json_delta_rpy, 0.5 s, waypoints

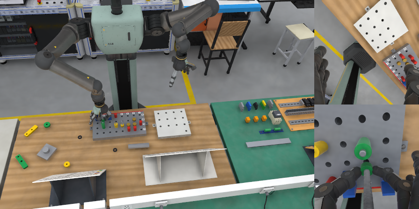R 448 -145 65, 0 0 -100, 0 -100 0, 15, tips 0 -17 144, 23 81 144, 0 16 146, -23 78 145. L 404 329 355, 0 0 -100, 72 -69 0, 126, tips 0 76 145, 23 -74 147, 0 -74 147, -23 -74 147. Base. Camera 1440 22 1379, -63 12 -77, 13 99 4

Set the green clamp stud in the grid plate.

{"right": {"position": {"x": 1.4, "y": 2.0, "z": -1.3}, "grip": 0.00, "thumb": {"thumb_x": 0.0, "thumb_y": 19.6, "thumb_z": -9.1}, "index": {"index_x": 0.0, "index_y": 0.7, "index_z": -0.5}, "middle": {"middle_x": 0.0, "middle_y": -31.8, "middle_z": -17.0}, "ring": {"ring_x": 0.0, "ring_y": 0.1, "ring_z": -0.1}}, "left": {"position": {"x": 0.2, "y": 0.0, "z": -0.5}, "rotation": {"roll": 0.0, "pitch": 0.1, "yaw": 0.0}}, "base": {"forward": 0.0, "left": 0.1, "turn_left": 0.0}}
